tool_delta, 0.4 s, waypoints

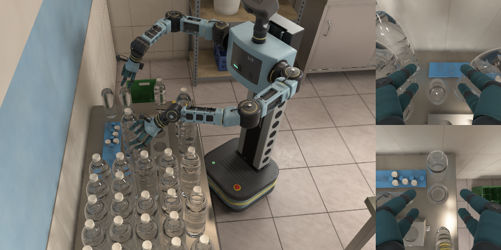R -306 1118 1393, -42 91 -5, -10 0 99, 70, tips 19 -43 131, 19 43 131, -19 43 131, -19 -43 131. L -217 1117 988, -78 61 -8, -10 0 99, 70, tips 19 43 131, 19 -43 131, -19 -43 131, -19 43 131. Base. Camera 1371, 1 72 69, 100 -1 0

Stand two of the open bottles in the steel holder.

R491499554500500500501t500500500i500501500m500501500r500499500 L457498534500500500499t500500499i500500500m500500500r500500500 B500500500
